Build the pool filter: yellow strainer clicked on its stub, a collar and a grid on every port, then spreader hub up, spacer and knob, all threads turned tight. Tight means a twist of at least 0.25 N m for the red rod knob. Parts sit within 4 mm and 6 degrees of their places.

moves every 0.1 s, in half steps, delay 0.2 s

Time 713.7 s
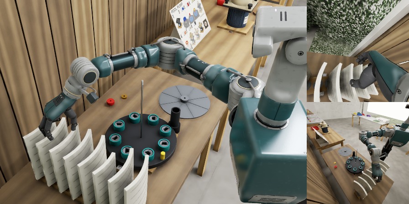C540 R428692432500600497415498448062t515508624i524585625m506585625r490540566l479539560e517649492

hold
hold
hold
hold
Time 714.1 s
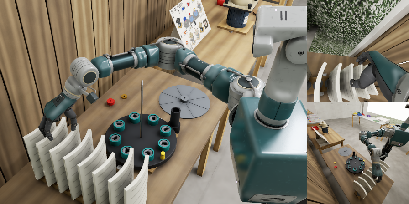C540 R427692431500600497415499448062t515508624i524585625m506585625r490540566l479539560e516649492

R502508498e500510500
R502522498e500524500
R502528498e500532500
R502520498e500524500
R504508497e500510500
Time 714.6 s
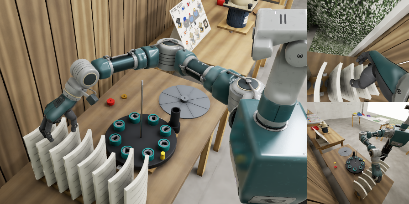C540 R427694431500600497415498448062t515508624i524585625m506585625r490540566l479539560e516651492

Re500502500
hold
hold
hold
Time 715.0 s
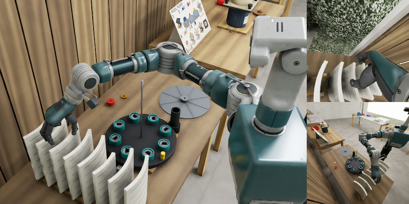C540 R428697431500600497415498448062t515508624i524585625m506585625r490540566l479539560e516654492

Re502492502
Re498476500
Re500468502
hold
hold
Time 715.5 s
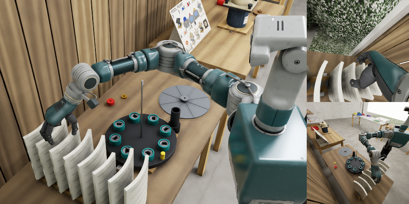C540 R427697431500600497415498448062t515508624i524585625m506585625r490540566l479539560e516652492

hold
hold
hold
R507490495500504500500t500506500i500494500m500495500
R515484491500512500500t500512500i500489500m500489500
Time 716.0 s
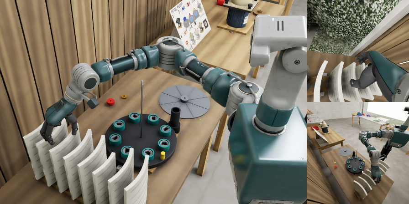C540 R427697431500600497415498448062t515508624i524585625m506585625r490540566l479539560e517649492

R526486485500520500500t500513500i500488500m500488500
R535494482500526500500t500507500i500494500m500493500
R541500479502532500500t500503500m500499500r500500499
R545504478502538500500t500499500i500499500m500498500r499500500
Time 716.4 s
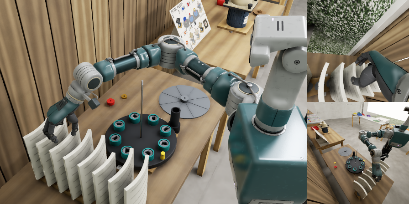C540 R430695430500600497411499455042t515519624i524575625m506575625r490540566l479539560e518648493

R546504476500538500500t500503500i500497500m500497500r499500500
R546504476500538498500t500502500i500499500m500498500
R546504476502538498500t500510498i499496499m500496498r500500498l500500498
R546506476502538498500t500499500i500501500m500499500r501500500l501500500e486492488
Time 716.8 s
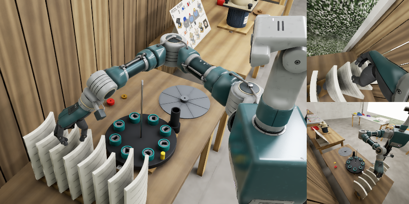C540 R439696426499600498402499479036t515521624i524572625m506571625r490540566l478539560e520647494

R546506476500538500500t500504500i500497500m500497500r501500500l501500500
R547506477500538500500t500498501i500500501m500501501r500500501
R547506477500538498500t500504500i500498500m500499500
R546506476502538498500t500498500i500501500m500501500
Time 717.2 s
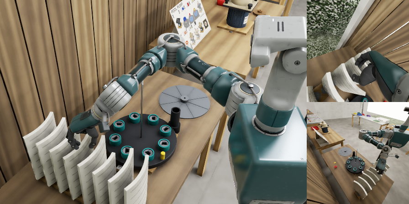C540 R448697421500600498400500507029t515525624i524570625m506569625r490540566l479539559e517646492

R546508474502538498500
R546510476502536500500i500501500
R541514479502532500500
R533522482500526500500
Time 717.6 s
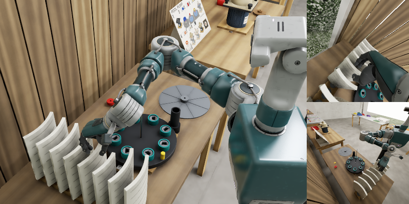C540 R458698417500600499406500534029t515525624i524569625m506569625r490540566l479539559e511647487

R522534488500518500500
R511540494e492514489
R506532497502502498500
R502520498
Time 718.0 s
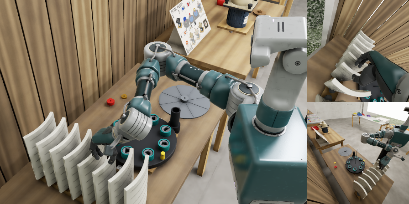C540 R465703413499600499414500552030t515524624i523570625m506569625r490540566l479539559e506650482

R502510498500500500500
hold
hold
hold
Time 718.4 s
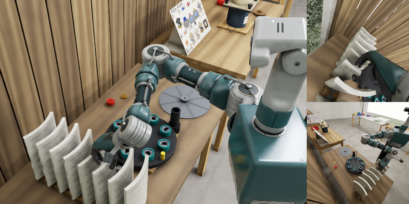C540 R465709413500600500415500552030t515524624i523570625m506569625r490540566l479539559e505652481

R502506500t500504500i500496500m500496500
R502514502
R503520504t500504500i500496500m500496500
R502520502t500503500i500496500m500496500
R502518500t500503500i500496500m500496500
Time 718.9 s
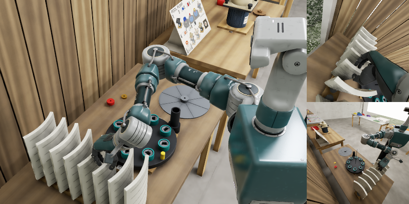C540 R465710413500600500415500552024t515527624i523567625m506566625r490540566l479539559e505653481

R502514498t500503500i500495500m500496500
R502508498t500503500i500495500m500496500
Rt500503500i500495500m500496500
R504500497t500503500i500495500m500495500
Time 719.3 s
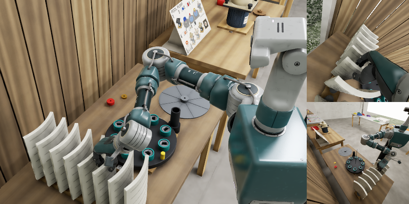C540 R465714414500600500415500552016t515531624i524562625m506561625r490540566l479539559e506655481

Rt499500500i500499500m499500500
Rt502521492i498491496m499492495r500500499l500500499
Rt505540478i496481490m499482489r500500497l500500498
R502500498t508550465i495474485m499475484l501500497
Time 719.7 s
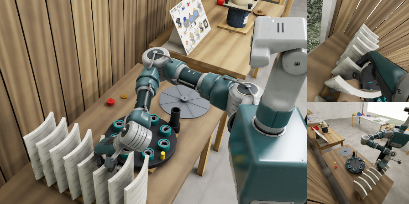C540 R465714414500600500415500552011t515532624i524557626m506558625r490540566l479539559e506655481

Rt508548467i496473485r500500497
Rt508547468i496472485r500500497l501501497
Rr500500497
Rm499476485r500500497l500500498
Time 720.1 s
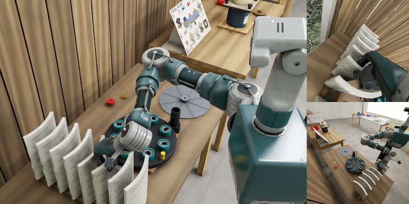C540 R465715414500600500415500552007t516536623i523558625m505557624r490540563l479539556e506655481

Rr500501497l500500498
hold
hold
Rt506547468r500501498l500501499
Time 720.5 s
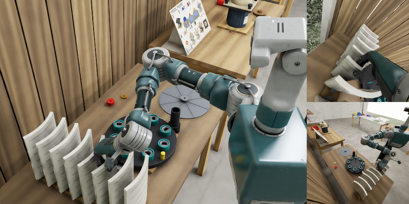C540 R465715414500600500415500552007t516536623i524557625m506557624r490540559l479540553e506655481

hold
hold
R502482498r499501499l500501499
R502466500
R505456503
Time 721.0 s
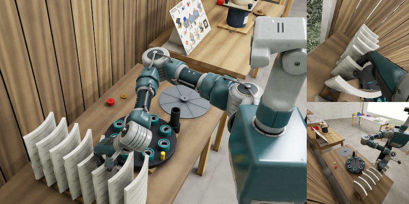C540 R466715414500600500415500552007t516536623i524557625m506557624r490541557l478541552e506655481

R508456513500502500500
R513462536500504500500e530474531
R519470562500506500500
R527476585500508500500
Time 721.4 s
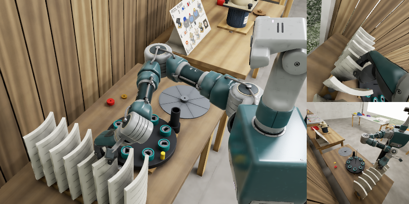C540 R466706416500600500415501553007t516536623i524557625m506557624r490542556l478542551e507652483

R534478600500512500500
R537480603500514500500
R539480603502512500500e610492560
R538478601502512500500e615492553
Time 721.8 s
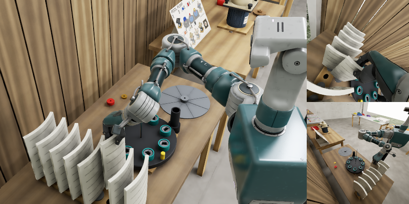C540 R472701436500600499419501559007t516536623i524557625m506557624r490542556l478542551e522649496

R542478598500512500500e621494541
R545478594500512500500
R548478589502510500500
R547476583502508500500
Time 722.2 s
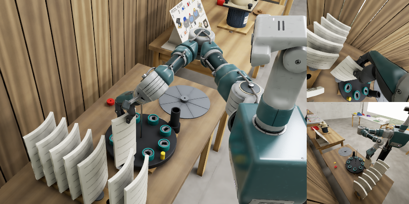C540 R480697457500600499425501566007t516536623i524557625m506557624r490542556l478542551e546647507

R551474580500506500500
R556474577500504500500
R560472577500504500500
R562470572500504500500e614518480
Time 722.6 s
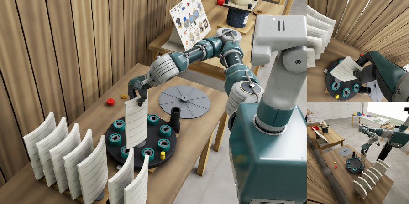C540 R490692476500600499428501570007t516536623i524557625m506557624r490542556l478542551e571648510

R561468568502504500500e603522476
R559470561502504500500
R556470553500504500500
R550478544
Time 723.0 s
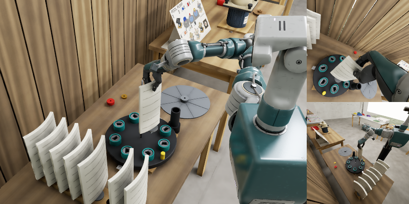C540 R503686491500600500430500572007t516536623i524557625m506557624r490542556l478542551e594651507

R543490539500502500500
R534508533
R529524525500502500500
R522540519e539514477
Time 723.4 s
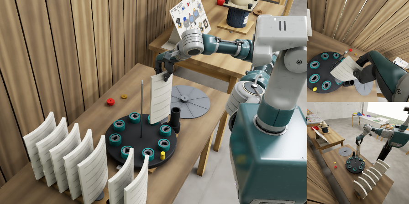C540 R514683501500600499432500573007t516536623i524557625m506557624r490542556l478542551e609654500

R517546513502502500500
R509542506
R507534503
R504524499
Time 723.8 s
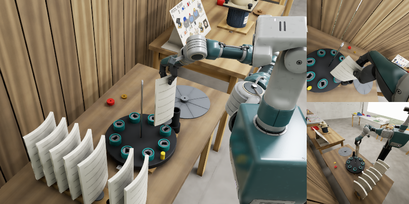C540 R518691505500600500433500574007t516536623i524557625m506557624r490542556l478542551e617656496

R502516500
R500510498
R500506498
hold
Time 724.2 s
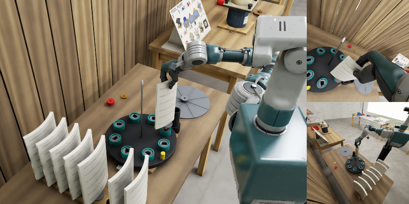C540 R519696506500600500433500574007t516536623i524557625m506557624r490542556l478542551e619656494

hold
hold
hold
R498498498
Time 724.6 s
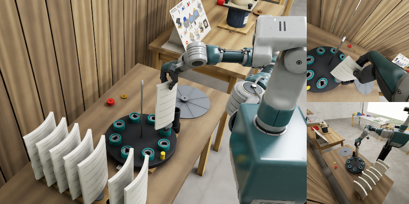C540 R519697506500600500433500574007t516536623i524557625m506557624r490542556l478542551e619656494

R496498499
hold
hold
hold
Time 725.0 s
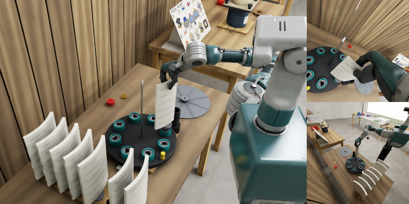C540 R519697506500600500433500574007t516536623i524557625m506557624r490542556l478542551e619656494

R500500498t505546469i494472484m498476485r500501500
R498502498500498500500
R496504501
R496504503500496500500
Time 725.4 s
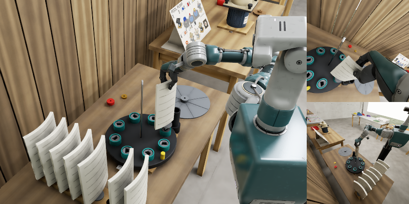C540 R519697506500600500433500574007t516536623i524557625m506557624r490542556l478542551e619656494

R496506503
R498508500
R500510498
R501510496
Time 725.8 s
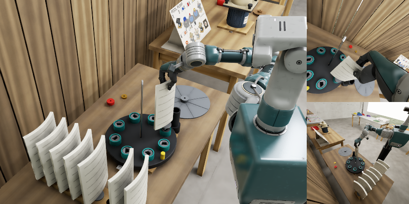C540 R518698507500600500431500572007t515536623i524557625m506557624r490543556l478542551e619656494

R501508496e506508497
R501508494500500502500
R501510494502500502500
R501510494
